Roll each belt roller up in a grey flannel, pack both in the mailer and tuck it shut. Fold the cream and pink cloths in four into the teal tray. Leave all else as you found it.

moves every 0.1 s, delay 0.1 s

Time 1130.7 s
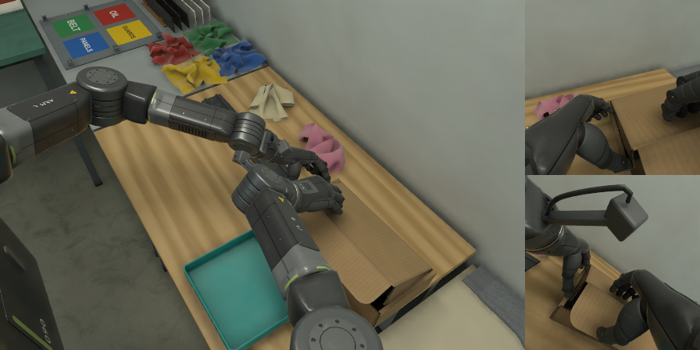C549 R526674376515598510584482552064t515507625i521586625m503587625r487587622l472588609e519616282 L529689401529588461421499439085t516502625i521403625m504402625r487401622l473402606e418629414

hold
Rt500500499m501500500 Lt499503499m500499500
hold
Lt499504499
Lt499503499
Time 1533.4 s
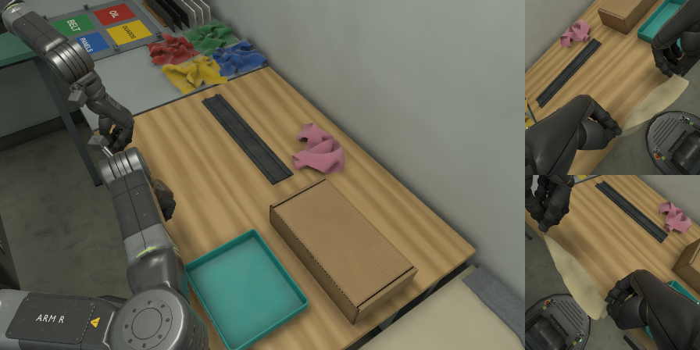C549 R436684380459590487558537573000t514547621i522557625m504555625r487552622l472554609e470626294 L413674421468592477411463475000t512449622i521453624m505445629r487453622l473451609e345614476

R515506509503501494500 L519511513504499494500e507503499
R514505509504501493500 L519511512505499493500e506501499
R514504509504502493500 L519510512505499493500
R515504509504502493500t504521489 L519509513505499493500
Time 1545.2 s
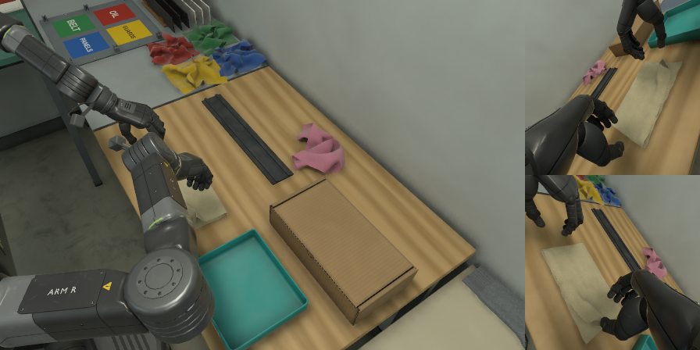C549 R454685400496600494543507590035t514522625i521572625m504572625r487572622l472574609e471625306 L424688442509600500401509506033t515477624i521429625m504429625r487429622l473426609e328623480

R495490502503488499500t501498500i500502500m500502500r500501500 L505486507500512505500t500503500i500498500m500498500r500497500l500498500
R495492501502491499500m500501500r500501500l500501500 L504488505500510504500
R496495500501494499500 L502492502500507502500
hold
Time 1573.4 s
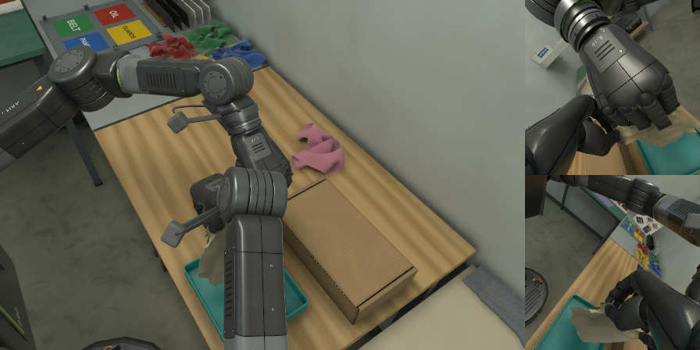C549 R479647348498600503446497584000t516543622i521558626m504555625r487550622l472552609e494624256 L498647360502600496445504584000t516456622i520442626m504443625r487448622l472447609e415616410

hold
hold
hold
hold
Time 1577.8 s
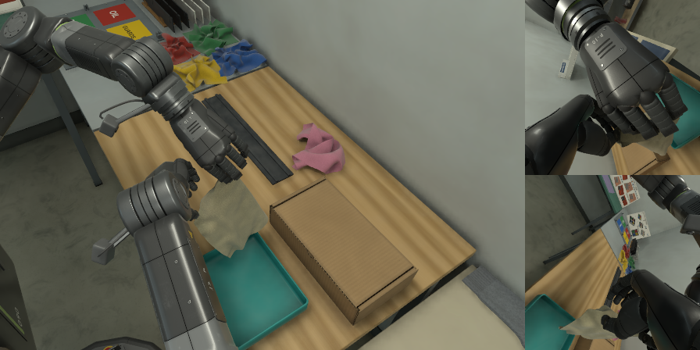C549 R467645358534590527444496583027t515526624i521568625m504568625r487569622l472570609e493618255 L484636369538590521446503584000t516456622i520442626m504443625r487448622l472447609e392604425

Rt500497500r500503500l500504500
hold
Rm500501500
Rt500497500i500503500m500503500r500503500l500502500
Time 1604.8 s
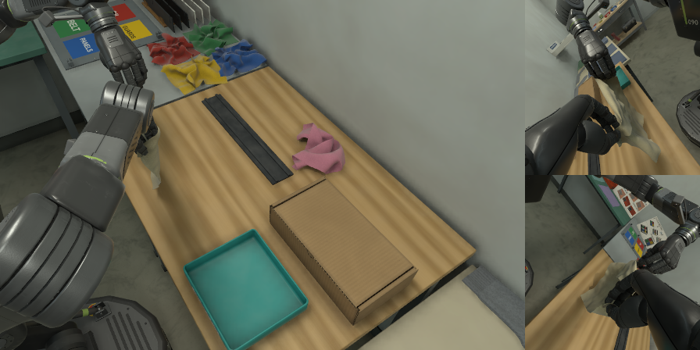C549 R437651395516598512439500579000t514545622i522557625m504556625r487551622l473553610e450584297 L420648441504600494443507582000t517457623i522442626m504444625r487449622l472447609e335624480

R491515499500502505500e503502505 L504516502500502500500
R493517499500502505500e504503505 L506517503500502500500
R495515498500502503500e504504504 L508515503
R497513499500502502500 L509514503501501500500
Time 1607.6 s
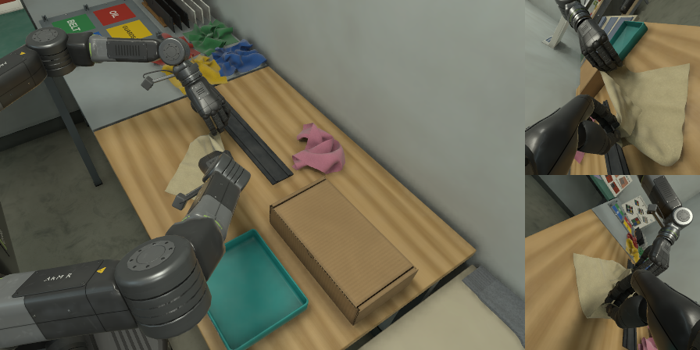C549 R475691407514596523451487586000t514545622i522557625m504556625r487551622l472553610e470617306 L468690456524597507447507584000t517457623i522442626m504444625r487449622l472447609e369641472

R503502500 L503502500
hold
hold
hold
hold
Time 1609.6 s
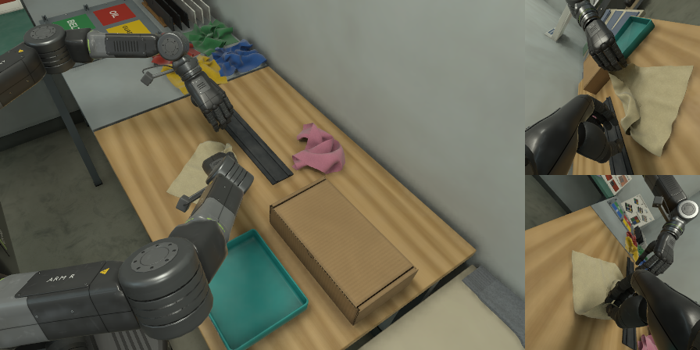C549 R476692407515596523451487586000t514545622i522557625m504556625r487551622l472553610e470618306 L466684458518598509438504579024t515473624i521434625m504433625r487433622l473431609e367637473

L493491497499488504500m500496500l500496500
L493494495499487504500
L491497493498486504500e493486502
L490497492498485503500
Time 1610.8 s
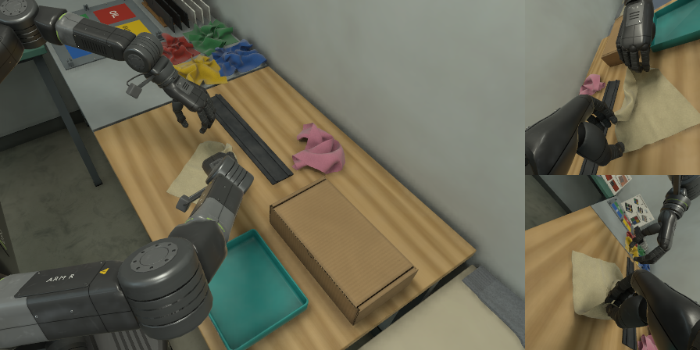C549 R476692407515596523451487586000t514545622i522557625m504556625r487551622l472553610e470618306 L454681448498600506402497521034t514478624i521428625m504429625r487429622l473426609e357619474

L491500487498483501500
L491502487499483500500
L492504486499483499500
L492506485499483498500
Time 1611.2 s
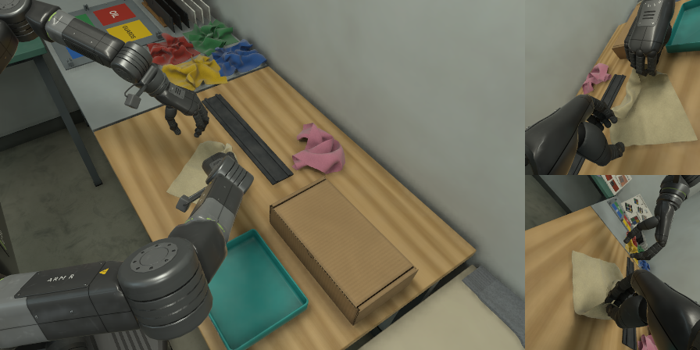C549 R476692407515596523451487586000t514545622i522557625m504556625r487551622l472553610e471618306 L450681442497600503400497496034t514478624i521428625m504429625r487429622l473426609e357615473

L492508485500483498500e508494495
L492510484500483498500e512494493
L494512484500483497500
L494513484500484497500
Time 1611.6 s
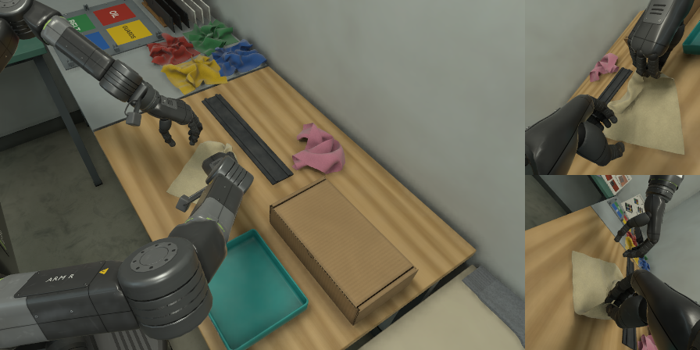C549 R476692407515596523451487586000t514545622i522557625m504556625r487551622l472553610e471618306 L447685436500600502404500472034t514478624i521428625m504429625r487429622l473426609e361614471

L494513485500485497500
L495513486500486497500
L496514487500487498500
L496513488500489499500
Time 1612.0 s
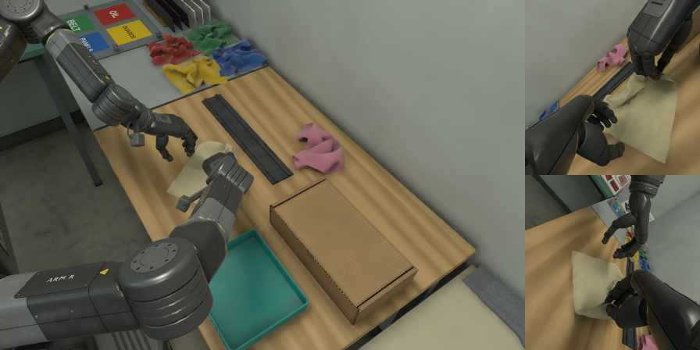C549 R476692407515596523451487586000t514545622i522557625m504556625r487551622l472553610e471618306 L446691430503600503412504452034t514478624i521428625m504429625r487429622l473426609e369616468

L496514489500491499500
L497516489500491499500e519506490
L498517490501492499500e519509491
L498517491501493499500e518510490
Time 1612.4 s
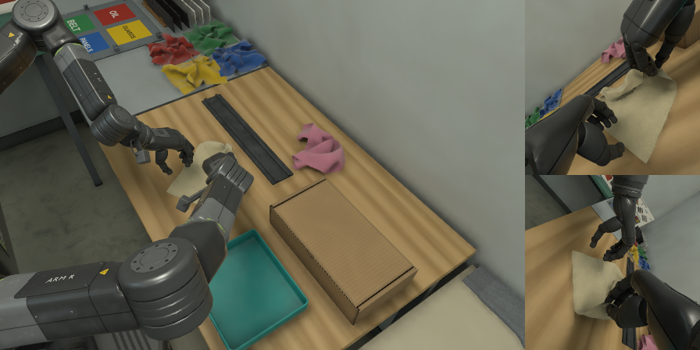C549 R476692407515596523451487586000t514545622i522557625m504556625r487551622l472553610e470618306 L445698426504600503420505441034t514478624i521428625m504429625r487429622l473426609e376620464

L498515493500494500500e513511494
L499510495500496500500e509508496
L499505498e506505496
L498502499
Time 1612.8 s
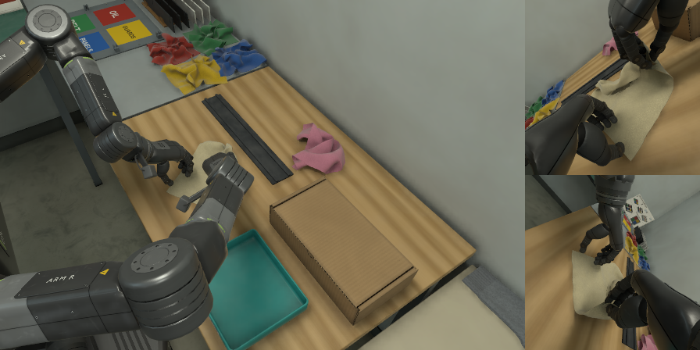C549 R476692407515596523451487586000t514545622i522557625m504556625r487551622l472553610e471618306 L444704423505600504424506435034t514478624i521428625m504429625r487429622l473426609e380623462

hold
hold
hold
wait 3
L499499501
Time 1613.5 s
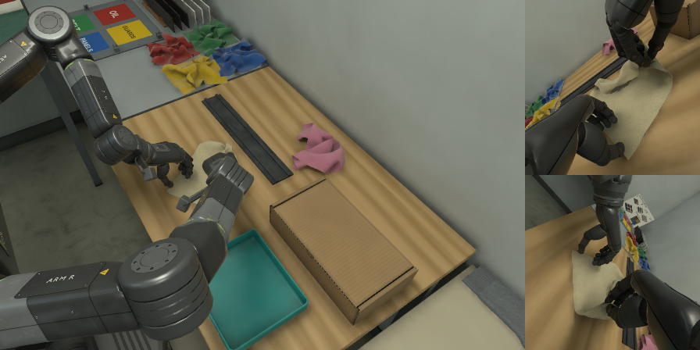C549 R476692407515596523451487586000t514545622i522557625m504556625r487551622l472553610e471618306 L444704423505600504424506435034t514478624i521428625m504429625r487429622l473426609e380623462

hold
hold
hold
L499500498501499499500
L499502496
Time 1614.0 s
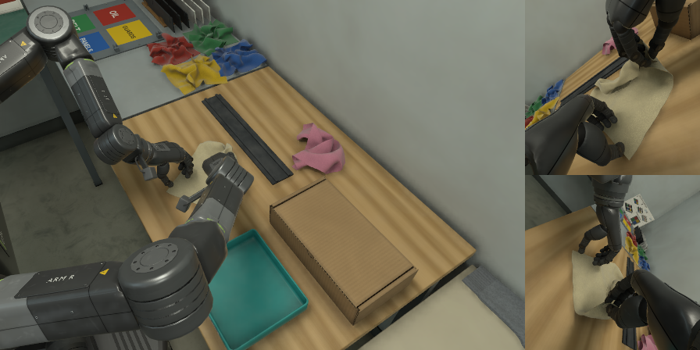C549 R476692407515596523451487586000t514545622i522557625m504556625r487551622l472553610e471618306 L444704423505600505425507435034t514478624i521428625m504429625r487429622l473426609e380623462

L499505495
L500505496
L500504498
L499503499
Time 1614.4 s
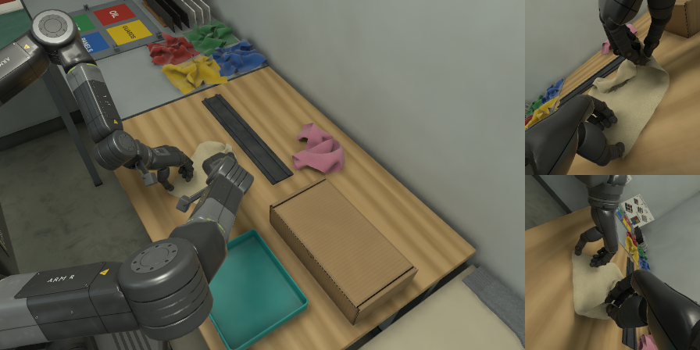C549 R476692407515596523451487586000t514545622i522557625m504556625r487551622l472553610e471618306 L445706422505600505425507434034t514478624i521428625m504429625r487429622l473426609e382625461

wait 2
L499499500
Lt501500500
hold
L499500500
L499501500
L499503500
hold
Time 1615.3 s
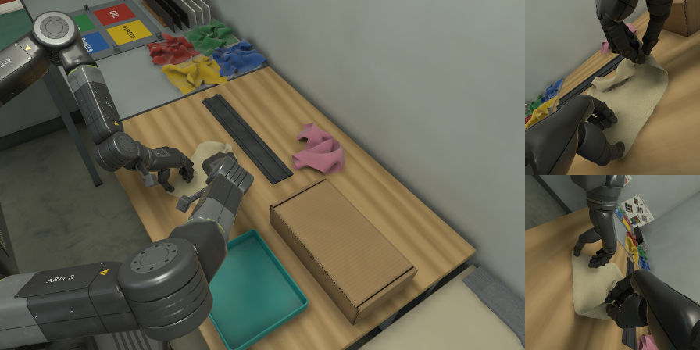C549 R476692407515596523451487586000t514545622i522557625m504556625r487551622l472553610e471618306 L445707422505600505425507434034t515477624i521428625m504429625r487429622l473426609e383625461

hold
L499503501t501501500
hold
hold
hold
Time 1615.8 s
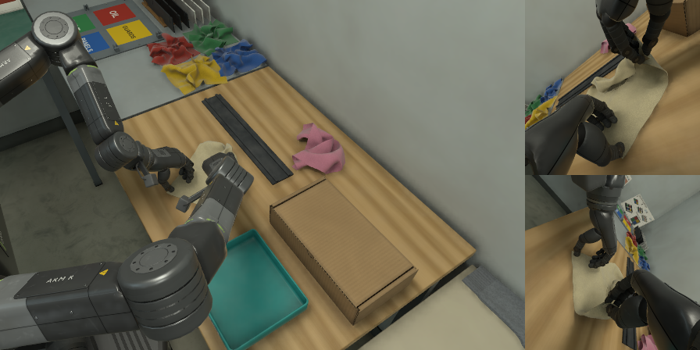C549 R476692407515596523451487586000t514545622i522557625m504556625r487551622l472553610e471618306 L445707422505600505425507434034t515478624i521428625m504429625r487429622l473426609e382626461

Lt501500500i500501500r500503500l500504500
Lt501494499i500504499m500502499r500505500l500506500
R499499500 L499503500501499499500t500497501i500503500m500503500r500502500l500502500
Lt501494500i500503500m500502500r500503500l500503500
Lt500502501i500500501r500501500l500500499
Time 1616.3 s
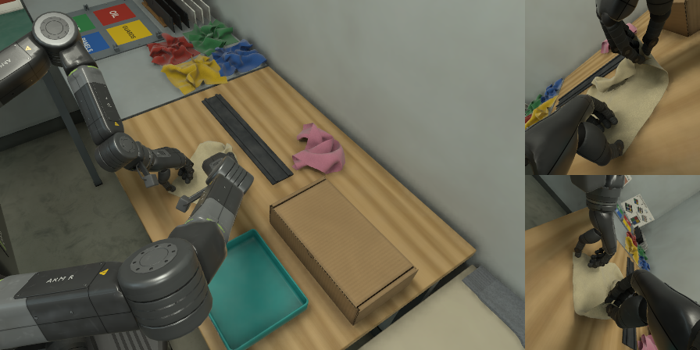C549 R476692407515596523451487586000t514545622i522557625m504556625r487551622l472553610e471618306 L445707422506600505425508434027t515474624i521432625m504431625r487432622l473430609e383626461

Lt501500500i500501500r500502500l500502500
L498502500501500499500t501493499i500505499m500503500r500504500l500504500
Lt500501501i500503500m500502500r500501500l500501500
Lt500498501i500503500m500505500r500501500l500501500
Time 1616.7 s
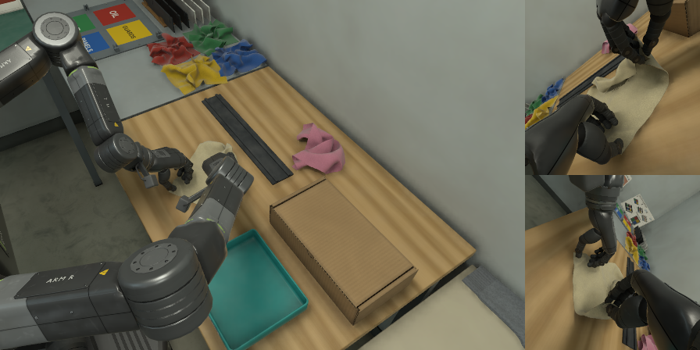C549 R476692407515596523451487586000t514545622i522557625m504556625r487551622l472553610e471618306 L445707422507600506425509434020t515469623i521435625m504433625r487436622l473434609e383626461

L499502500t500498500i500502500m500501500r500503500l500503500
L499502500501500499500t500502501i500502500m500501500r500502500l500502500
Lt500499500m500501500r500504500l500504500
Lt501492498i500505499m500503499r500503500l500503500
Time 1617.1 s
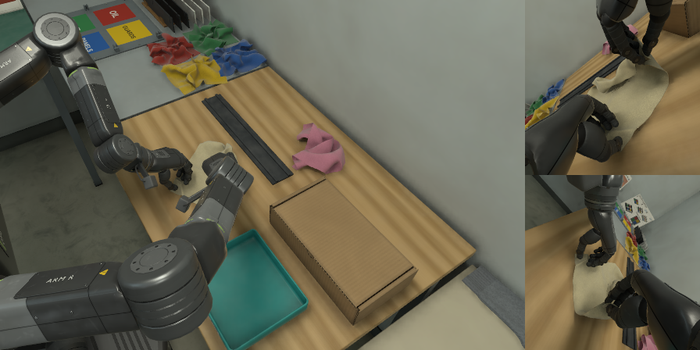C549 R476692407515596523451487586000t514545622i522557625m504556625r487551622l472553610e471618306 L445707422507600506426510434017t515468624i521437625m504435625r487438622l473436609e383626461

Lt500502501i500501500m500501500r500500499l499500500
L498502500t500496499i500504499m500501500r500502500l500502500
Lt500494499i500504499m500502500r500502500l500502500
Lt500494499l500503500
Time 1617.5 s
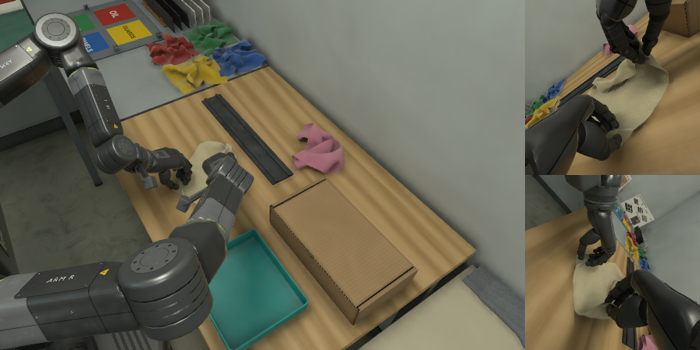C549 R476692407515596523451487586000t514545622i522557625m504556625r487551622l472553610e471618306 L445708422507600506426510434008t516462622i521441624m504437625r487440622l473438609e383626461

Lt500497499r500502500l500502500
Lt500501501m500501500r500502500l500502500
Lt500504501r500502500l500502500
L499500500t500502501m500501500
L499501500t500500501i500502500m500502500r500501500l500501500
Lt500496499i500503499m500502499r500501500
L499502500500501500500t501490496i500507498m500504498l500501500
Lt502485493i499510496m500506498r500502500l500502500
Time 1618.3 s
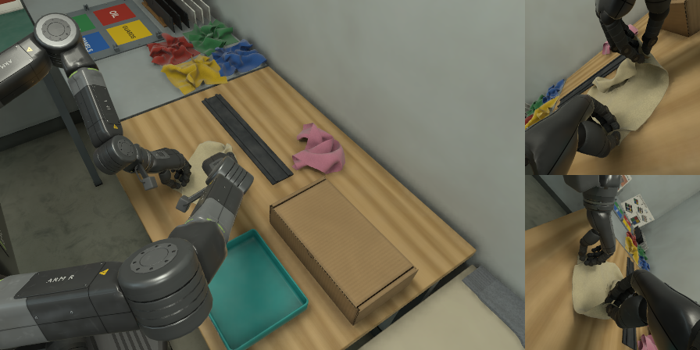C549 R476692407515596523451487586000t514545622i522557625m504556625r487551622l472553610e471618306 L445708422508600507425510434001t516458622i521444624m504440624r487444622l473442609e383626461

Lt502483492i499512496
L499501500501500500500t502480490i499513495m500506498
Lt503479490i499514495m500506498
Lt503478489i499515494m501507497r500501500l500501500
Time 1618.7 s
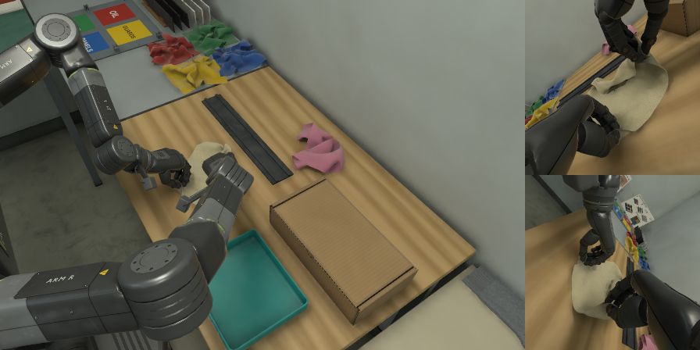C549 R476692407515596523451487586000t514545622i522557625m504556625r487551622l472553610e471618306 L445708422508599507425510435000t516457621i521444624m504442624r487446622l473444609e383626461

hold
Lt503477489i500516494r500502500l500501500
Lr500501500l500501500
Lm500507498
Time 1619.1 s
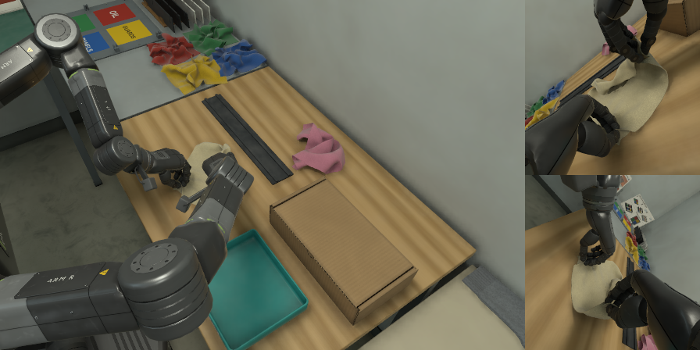C549 R476692407515596523451487586000t514545622i522557625m504556625r487551622l472553610e471618306 L445708422508599508425511435000t516456622i522444625m505442624r487447622l473445609e383626461

L499502500t502477488i497516493m500508497r500501500l500501500
Ll500501500
Lm500508497
Lt503477488i499517493l500501500
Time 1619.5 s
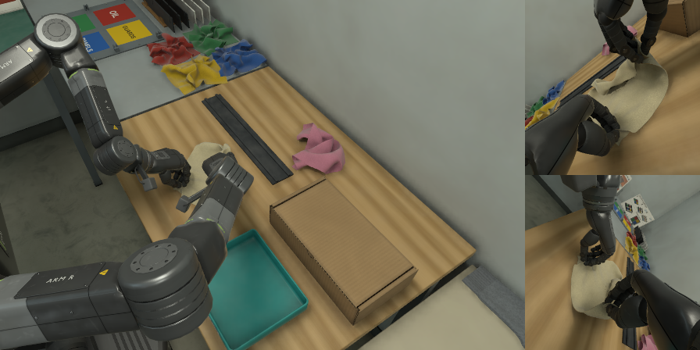C549 R476692407515596523451487586000t514545622i522557625m504556625r487551622l472553610e471618306 L445708422508599508425511435000t515456622i520444625m504443624r487448622l473446609e383626461

Lt503477489
R498498499502501500500 L497500501t503480491i499515494m500506497
R498496498505503501500 L496497502499501500500t502482492i499514495m500506498r500501500
R497495496507506501500 L496492502499502500500t502484493i499514495l500501500
R497494495509508501500 L496488503499502500500i500514495
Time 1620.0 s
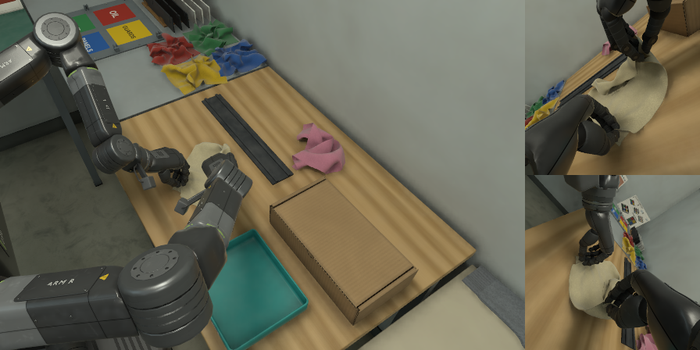C549 R476691406515595528455481587000t514546622i522557625m504556625r487551622l472553610e471619303 L444707422508599507424510436000t515456622i521444626m504444625r487449622l473447609e382626462

R496493494510509502500 L495485503500502501500t502484493r500501500
R496492494510510502500 L494484504500503501500i499513495
R495492494509510502500 L494484504499503501500t502485494
R495492495507510501500e498497492 L495484505499503500500e487488505
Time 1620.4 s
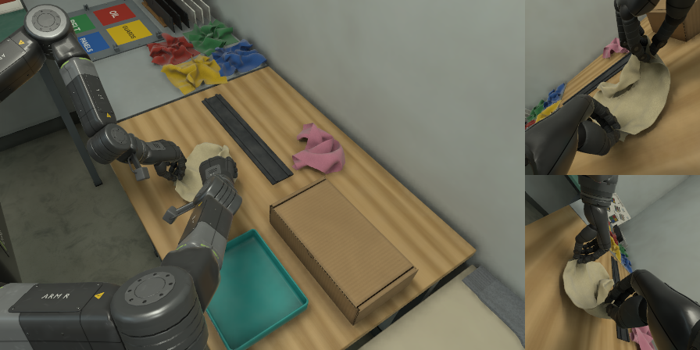C549 R475688404517590539469468589000t514546622i522556625m504556625r487551622l472553610e470618295 L442701424507600506422509439000t516457622i522444626m504444625r487450622l473448609e377622465

R495491496505510501500e495483498 L494485504499503500500
R494488497504511502500e491472505 L494484504l500501500
R494488496503512502500 L493485505499502500500
R494488496502512501500i498489496 L492484506499503499500
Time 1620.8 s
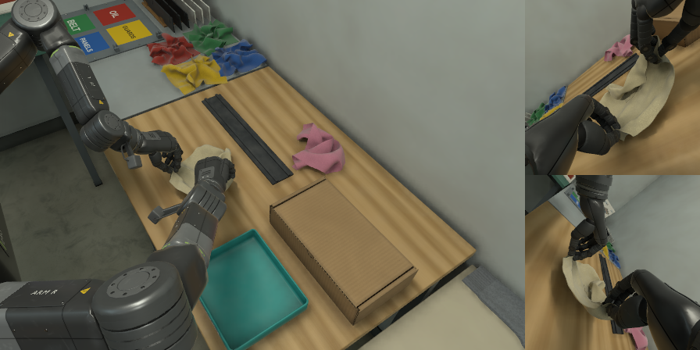C549 R473684403521588542483461591000t514546622i522556625m504556625r487551622l472553610e467609295 L440695426507600504419508441000t516457623i522444626m504444625r487450622l473448609e371617467

R494487496502511501500 L492484506499503499500
R494485497502511502500e489477506 L492483506499503499500
R494485496502512502500e491483501 L492483506498503499500
R494485496501511502500e491485501 L493483505498503499500
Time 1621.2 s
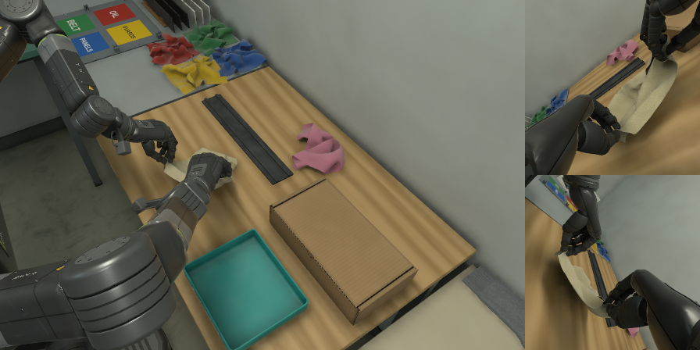C549 R471679401526588541500458591000t513546622i521557625m504556625r487551622l472553610e462599297 L437688428509600502417508445000t516457623i522444626m504444625r487450622l473448609e363614470

R494485496501511502500e491486502 L492484504499503499500i498512495
R494484497501511501500e491485501 L493483504499503499500
R493485496501510502500e491486501 L493483504499503499500
R493484496500510504500e489485501 L494483503499503499500
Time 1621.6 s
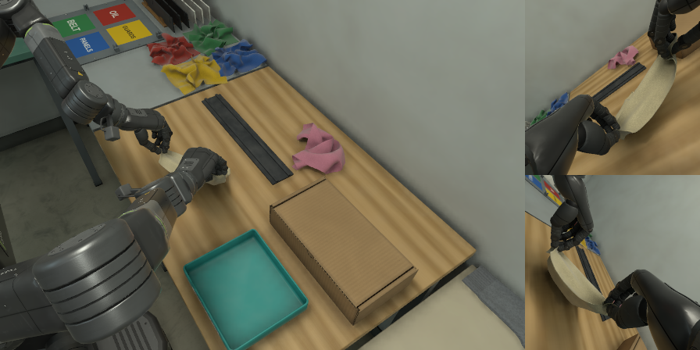C549 R469673400529588538515457589000t513546622i521557625m504556625r487551622l472553610e458593298 L434681430510599500415509448000t515457623i520444626m504444625r487450622l473448609e355612472

R494483497499510506500e487483501 L494484502499503499500
R494483497497510509500e484480502 L494484502499503499500
R495483498496510511500e481477504 L495484502499503499500
R494483498495509512500e476473507 L495484502499503499500
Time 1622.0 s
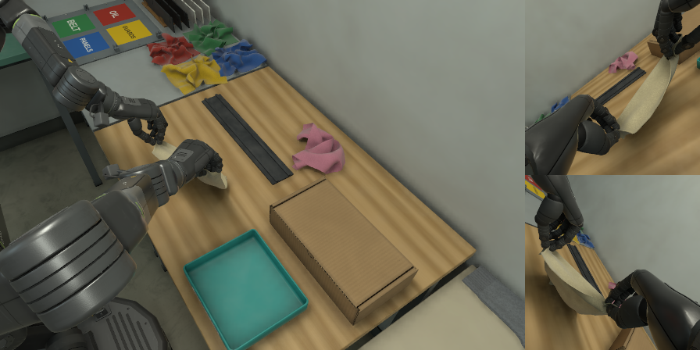C549 R466666398523592531533463587000t513546622i521557626m504556625r487551622l472553610e452585298 L433675431512599498413509452000t515457623i520444626m504444625r487450622l473448609e349610473

R494483497495509513500e474474506 L494484502499503499500
R494482496495509513500e476479503 L494483502499503498500
R495482496495508512500e481484500 L494484502499502499500
R494482496496508512500e483487500 L495484501499502499500t502485494
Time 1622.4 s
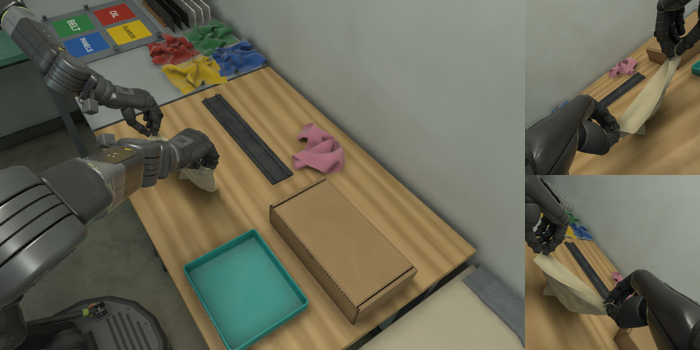C549 R464660397509597522549477584000t513546622i521557626m504556625r487551622l472553610e443577300 L430669432513599496411510456000t515457623i520444626m504444625r487450622l473448609e343609474

R494482497498507512500e489492495 L495483502499502499500
R493484496500506511500e499501488 L495484502499502500500
R494483495502506511500e509510480 L495483502499502500500
R494483494504506512500e515516475 L495483501498503499500
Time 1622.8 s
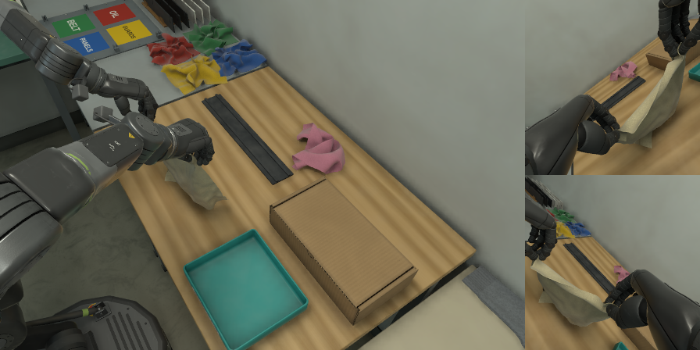C549 R460653396495598521560486579000t513546622i521557626m504556625r487551622l472553610e442576295 L428662433514599494410510458000t515457623i520444626m504444625r487450622l473448609e337608474

R494483494507505512500e517520474 L495483501
R494483494508505512500e516522474 L495483501499502500500
R494485494508505512500e515523476 L495484501
R494487495508504511500e513523478 L496485502499501500500
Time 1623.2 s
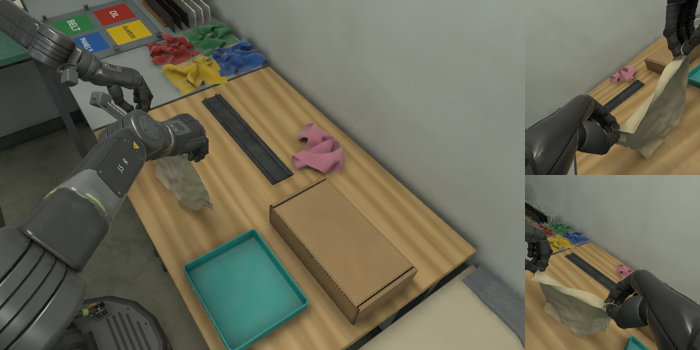C549 R458646394481593532568489573000t513546622i521557626m504556625r487551622l472553610e448585284 L426655433514599491409510461000t515457623i520444626m504444625r487450622l473448609e332608474

R494487495508503511500e513524480 L496485502
R494488496508502510500e512524481 L496485501500501500500
R494488496509502510500e511524482 L496485501
R494490496510502510500e510525483 L496486501500501500500
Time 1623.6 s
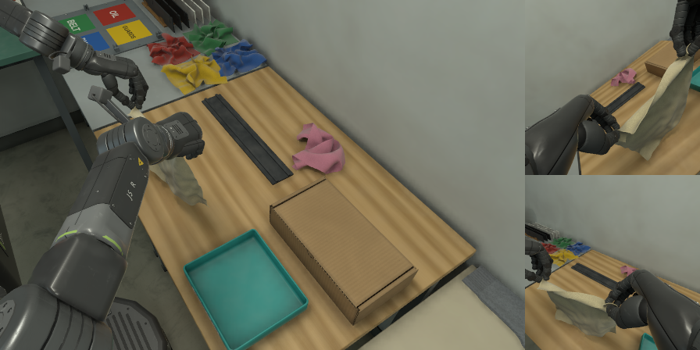C549 R455641393469584544572491569000t513546622i521557626m504556625r487551622l472553610e453595276 L425649434514599491408510462000t515457623i520444626m504444625r487450622l473448609e329607474

R494490496510502510500e509524484 L497487501
R494491497509502509500e506520487 L497488501500501500500
R496492498507501507500e503513490 L497490501
R497495498505501506500e500507493 L497493500
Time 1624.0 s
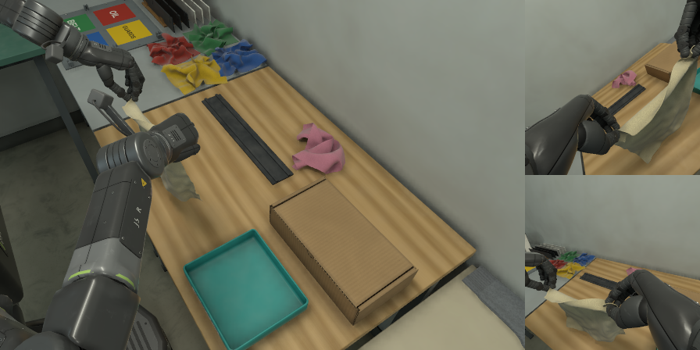C549 R453637392460574555575492566000t513546622i521557626m504556625r487551622l472553610e456603271 L424645435514599490408510463000t515457623i520444626m504444625r487450622l473448609e328606474

R497496499504501504500 L499495500
L499497500
hold
hold
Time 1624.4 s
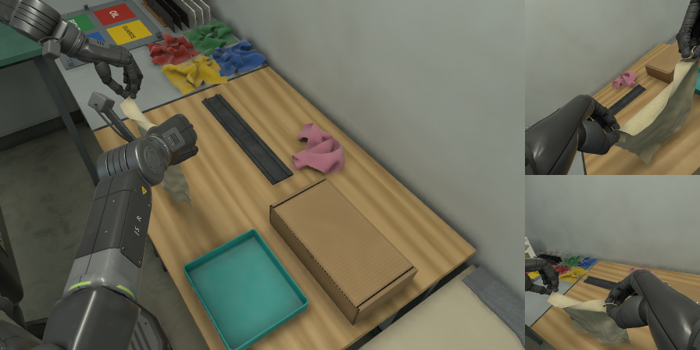C549 R452636392458570558576492565000t513546622i521557626m504556625r487551622l472553610e455604269 L424644435514598490408510463000t515457623i520444626m504444625r487450622l473448609e327606474

hold
hold
hold
hold
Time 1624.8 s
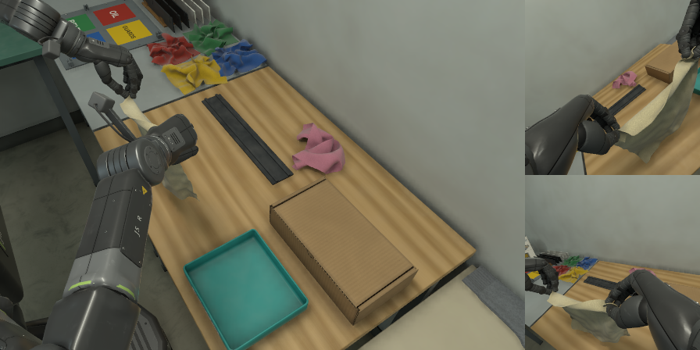C549 R452636392458570557576492565000t513546622i521557626m504556625r487551622l472553610e455604270 L424644435514598490408510463000t515457623i520444626m504444625r487450622l473448609e327606474

hold
hold
hold
hold
